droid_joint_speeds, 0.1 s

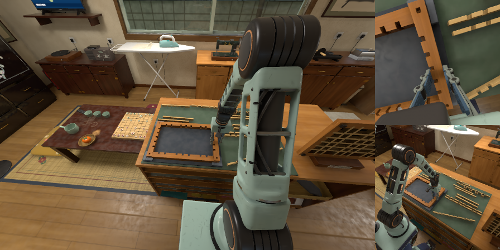R joints -6 32 -6 118 7 30 -6, 454 8 55, 0 0 -100, 1 -100 0, 31. Torso joints 340. Base. Head 5 48. Camera -1 142 695, 67 6 -74, 9 -100 0

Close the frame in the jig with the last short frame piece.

[0.01, 0.06, 0.01, 0.00, 0.01, -0.06, -0.01, 1.00, 0.000, 0.000, 0.000, 0.00, 0.00, 0.00]
